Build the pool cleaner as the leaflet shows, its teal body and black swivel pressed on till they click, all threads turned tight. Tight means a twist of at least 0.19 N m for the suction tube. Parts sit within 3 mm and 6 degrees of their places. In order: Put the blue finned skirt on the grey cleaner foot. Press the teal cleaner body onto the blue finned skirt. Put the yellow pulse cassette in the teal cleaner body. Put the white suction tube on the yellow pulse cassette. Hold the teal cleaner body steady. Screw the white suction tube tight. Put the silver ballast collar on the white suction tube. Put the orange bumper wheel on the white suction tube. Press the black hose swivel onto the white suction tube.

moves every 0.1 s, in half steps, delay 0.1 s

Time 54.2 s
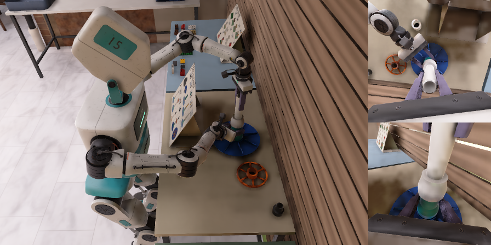C545 R557785517558553562573500431060e490721412 L555745514500600500474500597035e493676557

L500500500500610500500e500504502
L500500500500608500500
L500500500500608500500
L500500500500608500500
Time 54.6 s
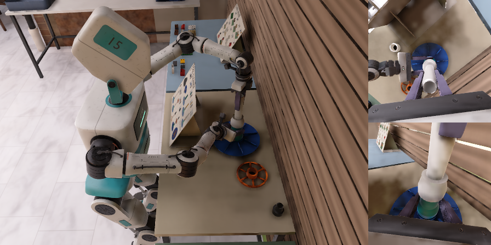C545 R557785517558553562573500431060e490721412 L555745514500600500563500578035e493678557

L500500500500610500500
L500500500500610500500
L500500500500608500500e500504502
L500500500500608500500
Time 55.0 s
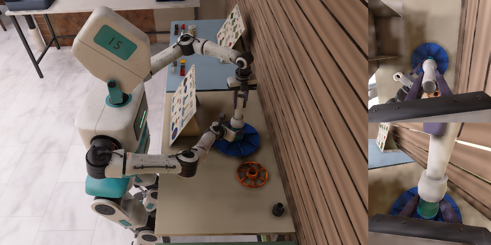C545 R557785517558553562573500431060e490721412 L555745514500600500599500516035e494680558

L500500500500610500500
L500500500500610500500
L500500500500608500500
L500500500500608500500e500502500
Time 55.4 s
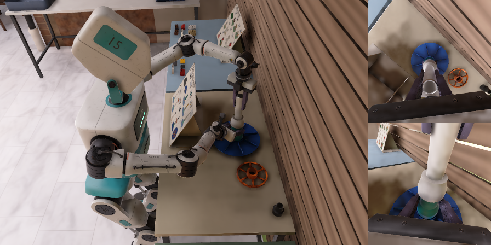C545 R557785517558553562573500431060e490721412 L555745514500600500571500430035e494682558

L500500500500608500500
L500500500500610500512
L500500500500610500500
L500500500500600500500
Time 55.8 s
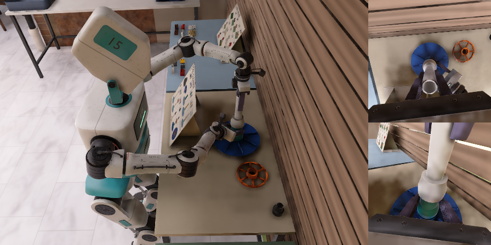C545 R557785517558553562573500431060e490721412 L555745514500600500495500400035e494683559

L500500500500562500500
L500502500500522500500
L500502500
hold
